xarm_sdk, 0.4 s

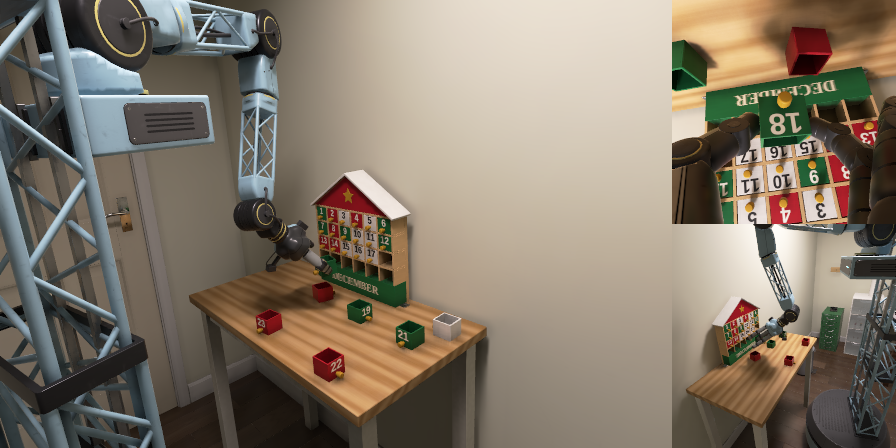R 618 36 143, 71 -15 -69, 36 92 17, 46, tips 0 -36 176, 30 106 172, 0 33 177, -30 95 176. Camera -294 -697 562, 78 57 -25, 57 -82 -7
arm.set_servo_cartesian([618.1, 35.6, 142.8, 165.9, 44.5, 148.6])
arm.set_gripper_position(255)
arm.move_thumb(0.0, -35.9, 175.7)
arm.move_index(30.3, 106.0, 171.6)
arm.move_middle(0.0, 33.0, 177.4)
arm.move_ring(-30.3, 94.8, 175.8)

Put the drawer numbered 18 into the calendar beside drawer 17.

arm.set_servo_cartesian([622.3, -78.2, 152.7, 165.8, 47.6, 166.6])
arm.set_gripper_position(174)
arm.move_thumb(0.0, -22.6, 172.7)
arm.move_index(30.3, 108.5, 169.9)
arm.move_middle(0.0, 14.2, 172.5)
arm.move_ring(-30.3, 95.6, 175.7)
